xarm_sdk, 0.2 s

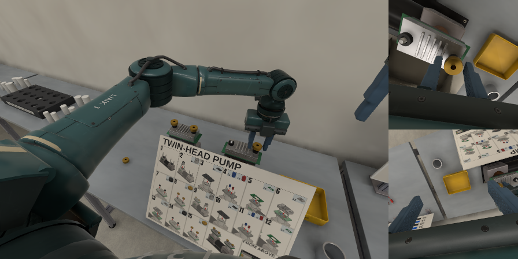R 394 -136 477, 0 0 -100, 0 100 0, 110. L 540 43 219, 0 0 -100, 28 -96 0, 37. Base. Head 29 40. Camera 104 41 609, 67 37 -64, 48 -88 0
right.set_servo_cartesian([393.6, -136.5, 476.9, -179.9, 0.0, 180.0])
right.set_gripper_position(850)
left.set_servo_cartesian([539.7, 43.2, 219.1, -179.9, 0.0, 16.3])
left.set_gripper_position(282)
base.move(0.0, 0.0, 0.0)
head.move(28.6, 40.1)

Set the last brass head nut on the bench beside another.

right.set_servo_cartesian([393.6, -136.4, 476.9, -179.9, 0.0, 180.0])
left.set_servo_cartesian([539.6, 43.1, 219.1, -179.9, 0.0, 27.3])
left.set_gripper_position(0)
